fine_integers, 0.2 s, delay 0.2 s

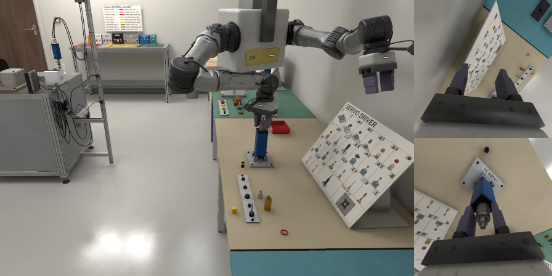R 353 -204 170, 0 0 -100, -93 -36 0, 33. L 713 -75 388, 36 -3 -93, -13 -99 -2, 55. Base. Camera 1199 -976 633, -78 47 -42, 51 86 0
35336,-20356,16985,25912,-17741,32,3311,71258,-7537,38817,30731,-2092,5711,5500,0,0,0

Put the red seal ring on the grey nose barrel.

35335,-20356,17435,25877,-17782,38,3557,71273,-7535,38793,30731,-2092,5711,5500,-4,3,0
